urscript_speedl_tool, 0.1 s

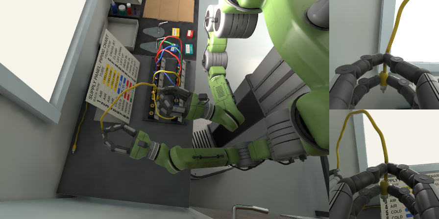R 7 610 303, -96 -14 25, 24 3 97, 0, tips 19 -1 145, 18 8 148, -18 11 145, -18 -11 145. L -174 653 186, -93 -19 32, 33 -6 94, 0, tips 19 4 147, 18 -6 147, -18 -11 146, -18 11 145. Base. Camera 1776, 3 92 39, 100 -3 0

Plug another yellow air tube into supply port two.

speedl(in_tool([0.000, 0.000, 0.000, 0.00, 0.00, 0.00]), a=5) # right
rq_move(255) # right
set_thumb([0.000, 0.000, 0.000]) # right
set_index([0.000, 0.000, 0.000]) # right
set_middle([0.000, 0.000, 0.000]) # right
set_ring([0.000, 0.000, 0.000]) # right
speedl(in_tool([0.000, 0.000, 0.000, 0.00, 0.00, 0.00]), a=5) # left
rq_move(255) # left
set_thumb([0.000, 0.000, 0.000]) # left
set_index([0.000, 0.000, 0.000]) # left
set_middle([0.000, 0.000, 0.000]) # left
set_ring([0.000, 0.000, 0.000]) # left
set_base([-0.078, 0.028, -0.59])
